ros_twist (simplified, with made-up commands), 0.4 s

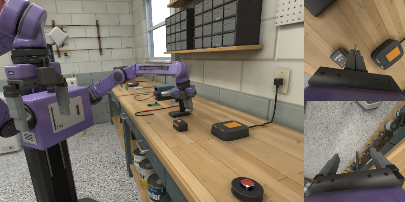R 528 -363 256, 0 0 -100, 0 100 0, 94. L 697 273 101, 17 21 -96, 99 -7 16, 6. Camera 937 -610 383, -44 86 -25, 89 44 -6

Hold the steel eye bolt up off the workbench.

right_twist: {linear: {x: 0.000, y: 0.000, z: 0.000}, angular: {x: 0.00, y: 0.00, z: 0.00}}
right_gripper: {position: 0.094}
left_twist: {linear: {x: -0.153, y: -0.038, z: -0.001}, angular: {x: -0.20, y: 0.44, z: 1.29}}
left_gripper: {position: 0.000}
